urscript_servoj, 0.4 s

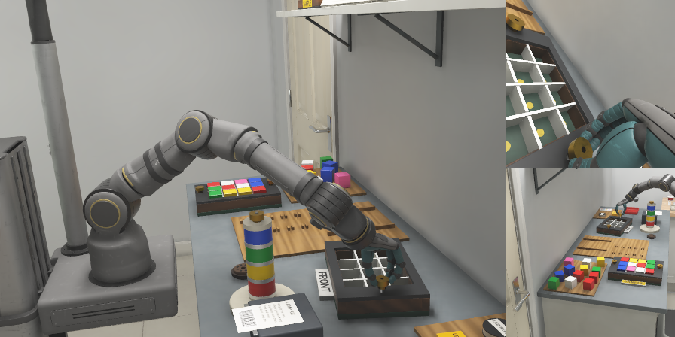R joints 12 49 -37 74 76 55 -87, 579 -246 988, 7 1 -100, 97 22 7, 20, tips 13 21 105, 17 54 105, 3 52 105. Torso joints 595. Base. Camera 223 -1111 1493, 13 95 -28, 99 -16 -7
servoj([0.2104, 0.8587, -0.6429, 1.2919, 1.3185, 0.9644, -1.5241])
rq_move(192)
set_thumb([0.013, 0.021, 0.105])
set_index([0.017, 0.054, 0.105])
set_middle([0.003, 0.052, 0.105])
set_torso([0.595])
set_base([0.000, 0.000, 0.0000])

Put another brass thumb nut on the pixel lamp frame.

servoj([0.2140, 0.8638, -0.6369, 1.2980, 1.3257, 0.9579, -1.5366])
rq_move(240)
set_thumb([0.014, 0.032, 0.102])
set_index([0.017, 0.045, 0.103])
set_middle([0.004, 0.051, 0.105])
set_base([0.000, 0.000, -0.0001])
